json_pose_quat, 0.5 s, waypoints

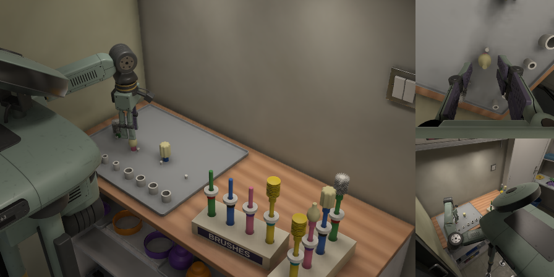R 608 238 85, 0 0 -100, -88 -47 0, 44. Base. Camera -240 -874 993, 60 56 -57, 67 -74 -2
{"arm": {"position": [0.608, 0.238, 0.085], "rotation": [0.000, 0.857, -0.515, 0.000], "gripper": 0.044}, "base": [0.000, 0.000, 0.000]}

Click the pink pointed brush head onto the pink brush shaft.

{"arm": {"position": [0.608, 0.239, 0.040], "rotation": [0.000, 0.857, -0.515, 0.001]}}
